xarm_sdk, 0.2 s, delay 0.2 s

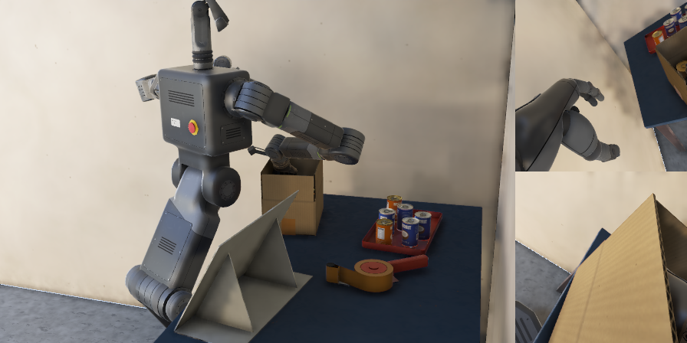R 311 12 845, -6 3 -100, 86 51 -4, 63, tips 15 7 125, 24 86 126, 6 85 126, -10 40 61, -22 40 54. L 418 247 1113, 13 -12 -98, -69 70 -18, 75, tips 15 -2 124, 24 -92 125, 6 -91 125, -10 -40 66, -21 -39 59. Base. Camera -1106 -1565 1592, 61 73 -30, 76 -65 -4
right.set_servo_cartesian([310.6, 11.9, 845.4, -177.8, -3.1, 120.5])
right.set_gripper_position(557)
right.move_thumb(14.7, 7.4, 124.6)
right.move_index(24.3, 85.7, 125.7)
right.move_middle(5.9, 84.9, 125.8)
right.move_ring(-10.1, 40.1, 60.8)
right.move_little(-21.6, 39.6, 54.2)
left.set_servo_cartesian([418.3, 246.9, 1113.4, -169.9, 0.1, -135.2])
left.set_gripper_position(662)
left.move_thumb(14.8, -1.9, 124.2)
left.move_index(23.7, -92.1, 125.1)
left.move_middle(6.4, -91.4, 125.3)
left.move_ring(-9.7, -40.1, 66.5)
left.move_little(-21.4, -39.4, 59.2)
base.move(0.0, 0.0, 0.0)

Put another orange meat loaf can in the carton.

right.set_servo_cartesian([311.4, 11.2, 909.0, -177.7, -3.1, 120.5])
right.set_gripper_position(570)
right.move_thumb(14.8, 7.2, 124.5)
right.move_index(24.3, 86.2, 125.7)
right.move_middle(6.9, 87.6, 124.6)
right.move_ring(-10.1, 40.3, 64.0)
right.move_little(-20.5, 38.5, 58.0)
left.set_servo_cartesian([418.6, 246.9, 1113.3, -169.9, 0.1, -135.2])
left.set_gripper_position(665)
left.move_thumb(14.8, -2.1, 124.1)
left.move_index(23.3, -92.2, 124.8)
left.move_middle(6.0, -91.1, 125.2)
left.move_ring(-9.8, -40.1, 66.6)
left.move_little(-21.0, -39.5, 58.9)
base.move(0.1, 0.0, 0.0)
